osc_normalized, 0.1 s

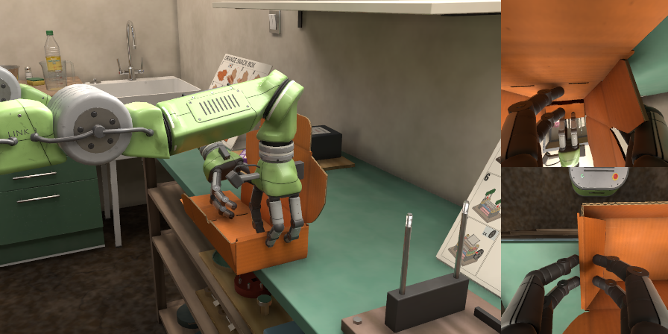R 559 -117 60, 0 2 -100, -3 100 2, 17, tips 19 -13 145, 18 20 144, -18 19 144, -18 -14 144. L 591 100 35, 18 -81 -55, 98 13 11, 61, tips 19 38 146, 18 -38 147, -18 -39 146, -18 40 146. Base. Camera 206 -845 470, 37 87 -32, 92 -39 -1

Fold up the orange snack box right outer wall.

[0.000, 0.000, 0.000, 0.000, 0.000, 0.000, 0.96, 0.000, -0.002, 0.006, 0.000, -0.009, 0.004, 0.000, -0.010, 0.008, 0.000, -0.003, 0.007, -0.001, 0.002, 0.001, 0.000, 0.000, 0.000, -0.04, 0.000, 0.000, 0.000, 0.000, 0.000, 0.000, 0.000, 0.000, 0.000, 0.000, 0.000, 0.000, 0.000, 0.000, 0.000]
